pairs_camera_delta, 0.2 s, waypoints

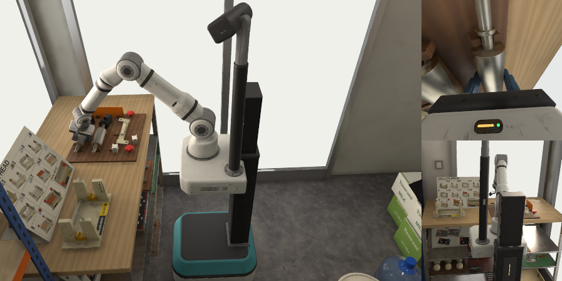R -676 -14 1716, -33 47 82, -94 -25 -24, 50. Base. Camera 1099, 1 -78 -62

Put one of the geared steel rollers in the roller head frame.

position x=+0 y=-16 z=-15 rotation rx=-0.1 ry=+0.0 rz=+0.0 grip=-10 | base forward=+0 left=+0 turn_left=+0.0
